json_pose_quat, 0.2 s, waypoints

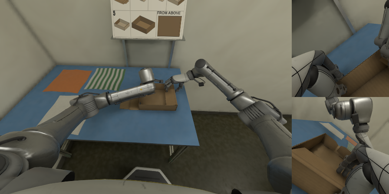R 670 -127 859, -1 26 -97, -5 96 26, 49, tips 13 18 134, 25 81 136, 6 84 136, -11 82 132. L 726 25 849, 12 -1 -99, -99 1 -12, 0, tips 17 -42 133, 24 -55 135, 7 -55 135, -12 -54 131. Base. Head 5 50. Camera 132 6 1415, 64 6 -77, 9 -100 0
{"right": {"position": [0.670, -0.127, 0.859], "rotation": [0.003, 0.027, -0.991, -0.132], "gripper": 0.049, "thumb": [0.013, 0.018, 0.134], "index": [0.025, 0.081, 0.136], "middle": [0.006, 0.084, 0.136], "ring": [-0.011, 0.082, 0.132]}, "left": {"position": [0.726, 0.025, 0.849], "rotation": [0.040, -0.703, 0.709, -0.044], "gripper": 0.000, "thumb": [0.017, -0.042, 0.133], "index": [0.024, -0.055, 0.135], "middle": [0.007, -0.055, 0.135], "ring": [-0.012, -0.054, 0.131]}, "base": [0.000, 0.000, 0.000], "head": [0.086, 0.871]}

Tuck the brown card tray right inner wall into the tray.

{"right": {"position": [0.670, -0.128, 0.853], "rotation": [0.004, 0.027, -0.996, -0.089], "gripper": 0.045, "thumb": [0.014, 0.022, 0.134], "index": [0.025, 0.080, 0.136], "middle": [0.006, 0.083, 0.135], "ring": [-0.011, 0.078, 0.132]}, "left": {"position": [0.726, 0.025, 0.845], "rotation": [0.039, -0.704, 0.708, -0.041], "thumb": [0.010, -0.073, 0.117], "index": [0.021, -0.037, 0.126], "middle": [0.006, -0.046, 0.131], "ring": [-0.011, -0.047, 0.127]}}
